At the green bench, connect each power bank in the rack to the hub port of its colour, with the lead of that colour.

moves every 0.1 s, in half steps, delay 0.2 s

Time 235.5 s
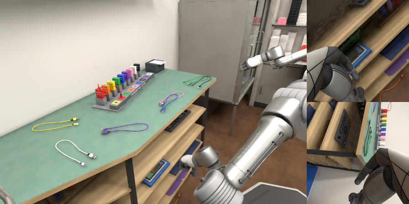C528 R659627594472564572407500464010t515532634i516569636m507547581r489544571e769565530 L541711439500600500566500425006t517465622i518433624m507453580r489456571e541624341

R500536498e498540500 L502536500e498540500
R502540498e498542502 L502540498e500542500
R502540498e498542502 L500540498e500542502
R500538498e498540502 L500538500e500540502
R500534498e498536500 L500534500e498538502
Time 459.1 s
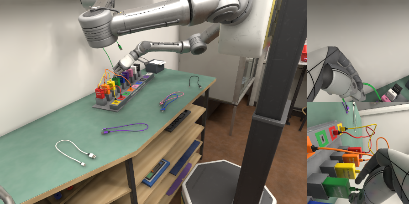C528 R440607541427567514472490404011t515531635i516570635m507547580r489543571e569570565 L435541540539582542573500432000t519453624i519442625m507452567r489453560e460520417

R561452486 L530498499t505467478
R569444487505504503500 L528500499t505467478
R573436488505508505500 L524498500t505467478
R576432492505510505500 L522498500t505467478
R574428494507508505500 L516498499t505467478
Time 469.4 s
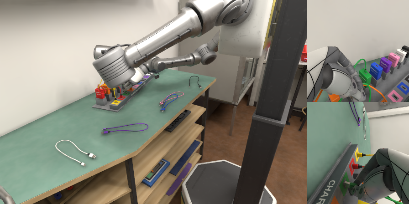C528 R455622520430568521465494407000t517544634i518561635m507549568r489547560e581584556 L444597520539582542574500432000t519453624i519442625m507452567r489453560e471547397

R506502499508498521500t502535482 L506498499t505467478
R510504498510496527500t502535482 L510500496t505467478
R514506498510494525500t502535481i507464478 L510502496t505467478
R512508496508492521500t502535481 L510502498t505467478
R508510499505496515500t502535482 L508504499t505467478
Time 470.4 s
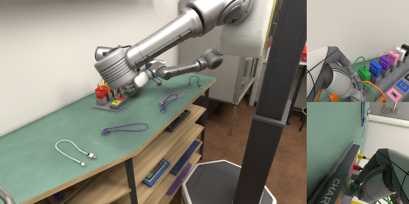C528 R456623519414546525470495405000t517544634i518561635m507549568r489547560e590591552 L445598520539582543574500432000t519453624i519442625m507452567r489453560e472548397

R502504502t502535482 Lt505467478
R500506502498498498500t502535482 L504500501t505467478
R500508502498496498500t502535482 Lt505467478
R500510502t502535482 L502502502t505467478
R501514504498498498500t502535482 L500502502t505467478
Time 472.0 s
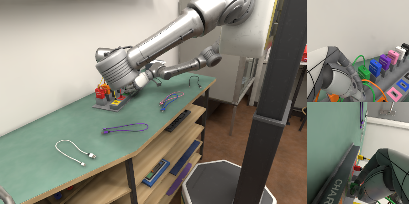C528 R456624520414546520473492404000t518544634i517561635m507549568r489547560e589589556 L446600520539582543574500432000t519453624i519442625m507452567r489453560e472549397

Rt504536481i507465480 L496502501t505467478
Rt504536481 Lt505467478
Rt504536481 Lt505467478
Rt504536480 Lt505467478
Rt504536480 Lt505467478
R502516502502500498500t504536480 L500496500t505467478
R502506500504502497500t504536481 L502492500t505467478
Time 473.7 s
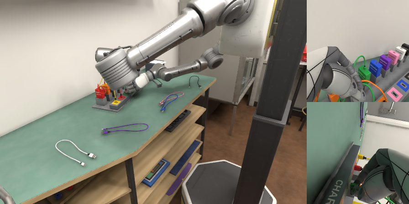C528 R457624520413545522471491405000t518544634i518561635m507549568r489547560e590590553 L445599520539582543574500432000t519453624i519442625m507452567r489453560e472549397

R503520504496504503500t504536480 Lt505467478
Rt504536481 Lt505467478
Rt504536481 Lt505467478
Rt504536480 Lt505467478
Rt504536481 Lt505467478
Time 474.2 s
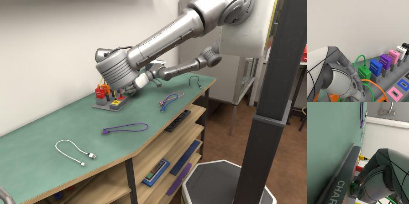C528 R457625519414546520473491404000t518544634i517561635m507549568r489547560e589589555 L445600520539582543574500432000t519453624i519442625m507452567r489453560e473549397

Rt504536481 Lt505467478
R500514502t504536481 Lt505467478
R500506502504502497500t504531484i506469484 Lt505467478
R500502502506502497500t501514495i502486495 Lt505467478
R500500500t500499500i499500500 Lt505467478
R500498502502500500500i500501500 Lt505467478
R500498502 Lt505467478
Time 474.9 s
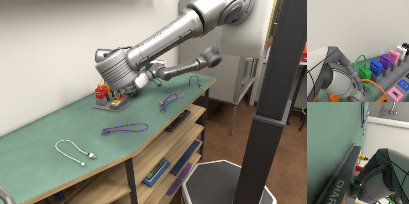C528 R457625520414547522472493404000t518544634i517561635m507549568r489547560e589590554 L445600520539582542574500432000t519453624i519442625m507452567r489453560e473549397

Rt500500499 Lt505467478
Rt500498500i500501500 Lt505467478
Rt499493500i499506499m500500502r500499502 Lt505467478
Rt498488500i499509499m500498504r500499505 Lt505467478
Rt499492500i499507500m500497506r500499506 Lt505467478
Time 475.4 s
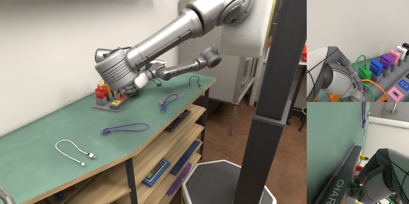C528 R456625520415547522472494404000t517541634i517564636m507549568r489547560e589590554 L445600520539582542574500432000t519453624i519442625m507452567r489453560e473549397

Ri499502501m500500505r500499506 Lt505467478
Ri500498501m500500504r500499505 Lt505467478
Rm500500503r500498504 Lt505467478
Rm500500502r500498503 Lt505467478
Rt500500501m500500502 Lt505467478
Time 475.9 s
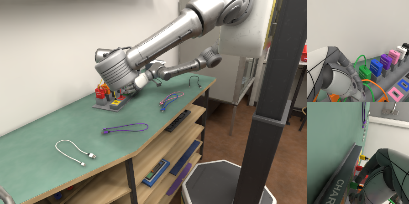C528 R456625520415547522472494404011t515532634i516571636m507547575r489545568e589589554 L445600520539582542574500432000t519453624i519442625m507452567r489453560e473549397

Rm500500502 Lt505467478
Rm500500502 Lt505467478
Rm500500502 L504498501t505467478
Rm500501502 L506498501t505467478
Lt505467478
Lt505467478
Lt505467478
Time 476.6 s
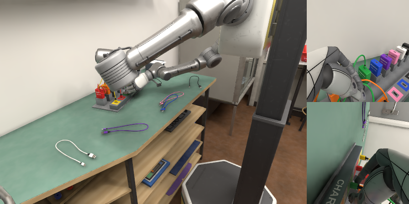C528 R456625520415547522472494404010t515531635i517570636m507547579r489543571e589589554 L445600520539582542574500432000t519453624i519442625m507452567r489453560e473550397

Lt505467478
R506496499 Lt505467478
R512490498 Lt505467478
R520482497 Lt505467478
R531472493e526512496 Lt505467478
R539462494e534512498 Lt505467478
R545454503e535506515 Lt505467478
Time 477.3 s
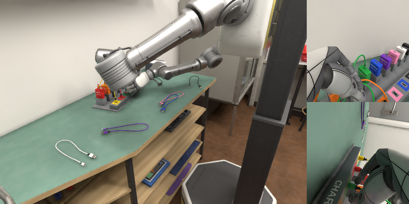C528 R458623519415547522472494404010t515531635i517569636m507547580r489543571e591590555 L445600520539582543574500432000t519453624i519442625m507452567r489453560e473550397

R547448515 L506496499t505467478
R547440527 L511494494t505467478
R549436537 L520492489t505467478
R547436539 L532490483t505467478
R540444532 L533488478t505467478
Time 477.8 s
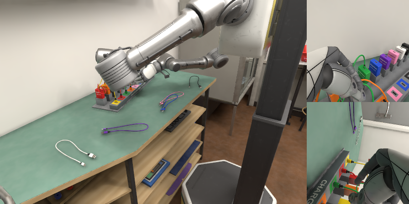C528 R469612520415547522472494404010t515531635i517569636m507547580r489543571e602592560 L446600520539582543574500433000t519453624i519442625m507452567r489453560e473549396

R528460524 L525490482t505467478
R519474515 L518492489t505469480i507528478m500500501
Lt501487491i503513490m500499503r500502504
Lt497515499i499487499m500503507r500501505
Lt496526500i497474500m500501510r500503508
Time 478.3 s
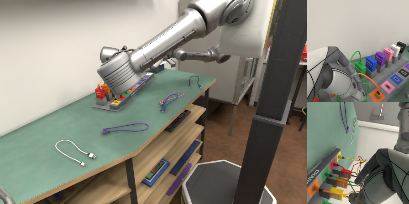C528 R479597529414547522472494404010t515531635i517569636m507547580r489543571e609588570 L453598515539582543574500433000t519453624i519443625m507452568r489453560e476550390

Lt495531501i496471502r500501506
Lt497518500i498484500m500499506r500501505
Lt499506500i500496500
Lr500501502
L502496498t500501503i500499503
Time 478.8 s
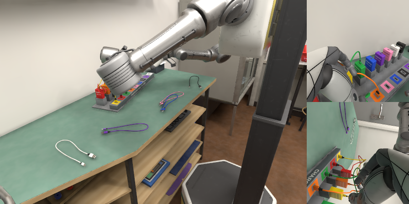C528 R479597529415547522472494404010t515531635i517569636m507547580r489543571e609587570 L453598515539582543574500433032t514483623i516415624m507453579r489456570e476550390

L497486494t500503503i500498503
L492474489
L489460484
L487446482
L487432482
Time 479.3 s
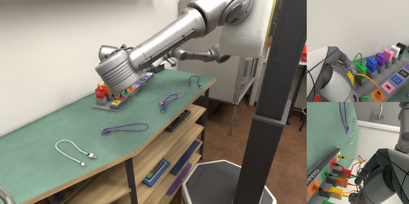C528 R479597529415547522472494404010t515531635i517569636m507547580r489543571e609588570 L451595513539582543574500433036t513485626i516414627m507453580r489457572e475547389

L489428484e482438489
L492442487e487450492
L495460493
L500480498
hold
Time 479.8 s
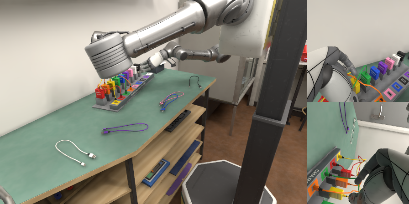C528 R479597529414547522472494404010t515531635i517569636m507547580r489543571e609587570 L447579509539582543574500433036t513485626i516414627m507453580r489457572e472534384

hold
R506492511500502500500
R508486525500506498500
R511478543499508494500 L504498499
R514468559499512492500e506484525
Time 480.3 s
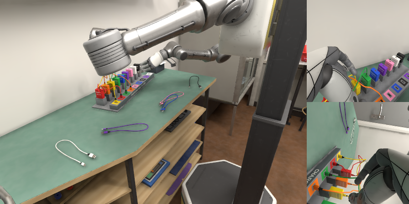C528 R479597530415547523471494404010t515531635i517569636m507547580r489543571e609587571 L447577508539582543574500433036t513485626i516414627m507453580r489457572e471532384

R518460574496516490500e509480531
R520456584498518490500e510474539
R520456588498518490500e507468543
R519454590498518490500e507464543
R519454588498518488500
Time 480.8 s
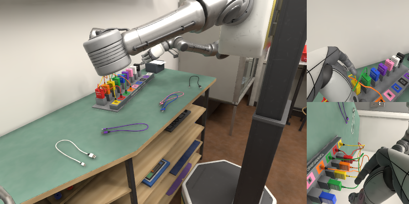C528 R483589548422554532459495409010t515532635i517569636m507547580r489543571e612582578 L447577508539582543574500433036t513485626i516414627m507453580r489457572e471532384

R520456586498518488500
R519460578498516490500
R515466566499514492500
R512476547499510494500
R507482529501508496500
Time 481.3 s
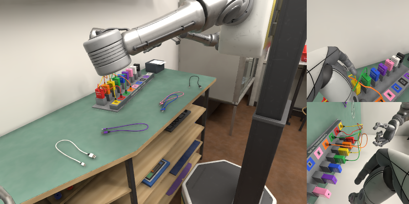C528 R488578570433561542446498416010t515531635i517569636m507547580r489543571e615571590 L447577508539582543574500433036t513485626i516414627m507453580r489457572e471532384

R504490513 L502498500
hold
hold
hold
L504498501
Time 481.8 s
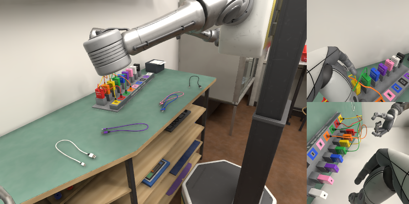C528 R490574579439564546440500420010t515531635i517569636m507547580r489543571e615567594 L447577508539582542574500433036t513485626i516414627m507453580r489457572e471532384

L509504503496504503500
L517512505495512505500
L528522510491520508500e493512521
L541530514488526512500e493520530
L551536516486534514500e492522536
L562542518485544517500e489520544
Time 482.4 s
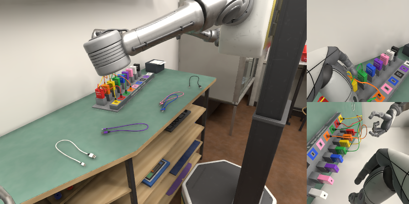C528 R490574579439564546440500420010t515531635i517569636m507547580r489543571e615567594 L451581510539586534566499425036t513485626i516414627m507453580r489457572e470533386

L572548519483554519500e488522553
L582548517483564519500e488524563
L590546516485574519500e489524567
L595544511487580520500e491524570
L601540508489588520500e492522576
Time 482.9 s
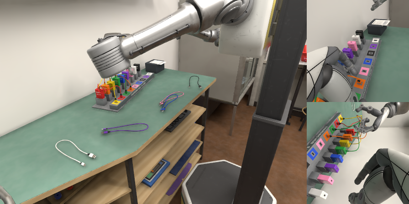C528 R490574579439564546440500420010t515531635i517569636m507547580r489543571e615567594 L467593513534594505528495404036t513485626i516414627m507453580r489457572e468539398

L600534506493596517500e495520580
L600528502498600512500e497518582
L597524498502602510500e499514583
R502498500 L592518495505604505500e503512583
L586510494506602501500e507510582
